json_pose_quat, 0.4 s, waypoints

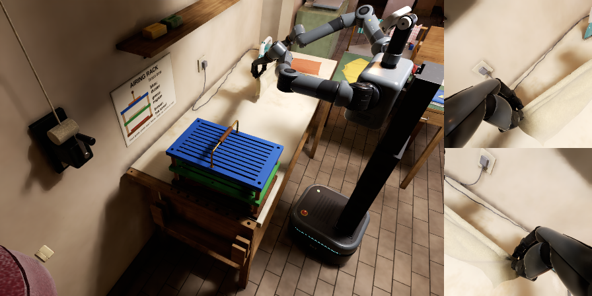R 705 -283 1038, 0 0 -100, 100 6 0, 0, tips 18 41 122, 24 56 124, 6 51 126, -13 47 121. L 692 -37 1036, -1 0 -100, -100 -6 1, 0, tips 18 -45 120, 24 -57 125, 6 -54 124, -13 -50 121. Base. Camera -61 1322 1885, 44 -58 -69, -79 -61 0
{"right": {"position": [0.705, -0.283, 1.038], "rotation": [0.001, -0.687, -0.727, 0.000], "gripper": 0.000, "thumb": [0.018, 0.041, 0.122], "index": [0.024, 0.056, 0.124], "middle": [0.006, 0.051, 0.126], "ring": [-0.013, 0.047, 0.121]}, "left": {"position": [0.692, -0.037, 1.036], "rotation": [0.001, 0.729, -0.685, -0.004], "gripper": 0.000, "thumb": [0.018, -0.045, 0.120], "index": [0.024, -0.057, 0.125], "middle": [0.006, -0.054, 0.124], "ring": [-0.013, -0.050, 0.121]}, "base": [0.000, 0.000, 0.000]}

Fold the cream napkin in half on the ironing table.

{"right": {"position": [0.709, -0.284, 1.044], "rotation": [0.000, -0.687, -0.727, 0.000], "thumb": [0.020, 0.063, 0.112], "index": [0.023, 0.043, 0.119], "middle": [0.006, 0.040, 0.120], "ring": [-0.013, 0.048, 0.121]}, "left": {"position": [0.696, -0.036, 1.043], "rotation": [0.000, 0.729, -0.685, -0.004], "thumb": [0.020, -0.062, 0.112], "index": [0.023, -0.040, 0.117], "middle": [0.006, -0.047, 0.121]}}
